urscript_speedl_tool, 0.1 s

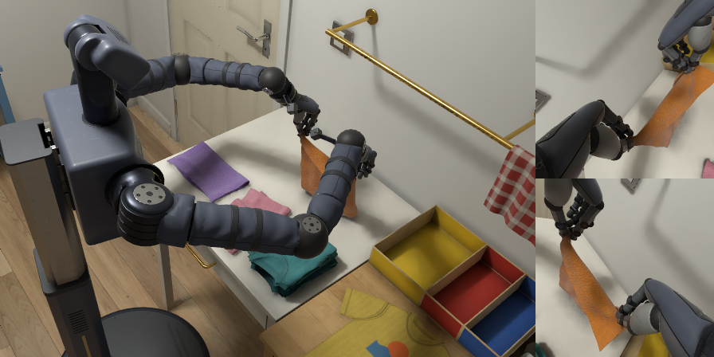R 294 1074 1163, 2 100 3, 48 -3 88, 0, tips 13 40 125, 21 44 123, 4 55 127, -12 47 122, -28 49 110. L 170 1053 1314, 3 100 2, -94 4 -35, 0, tips 14 -35 125, 22 -51 126, 4 -49 125, -13 -46 122, -28 -49 109. Base. Camera 2095, 4 69 72, 100 -6 0

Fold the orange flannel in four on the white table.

speedl(in_tool([0.073, 0.018, -0.081, -0.03, -0.01, 0.04]), a=5) # right
rq_move(254) # right
set_thumb([0.000, 0.000, 0.000]) # right
set_index([0.000, 0.000, 0.000]) # right
set_middle([0.000, 0.000, 0.000]) # right
set_ring([0.000, 0.000, 0.000]) # right
set_little([0.000, 0.000, 0.000]) # right
speedl(in_tool([-0.061, 0.037, -0.092, 0.06, -0.01, -0.05]), a=5) # left
rq_move(255) # left
set_thumb([0.000, 0.000, 0.000]) # left
set_index([0.000, 0.000, 0.000]) # left
set_middle([0.000, 0.000, 0.000]) # left
set_ring([0.000, 0.000, 0.000]) # left
set_little([0.000, 0.000, 0.000]) # left
set_base([0.000, 0.000, 0.00])
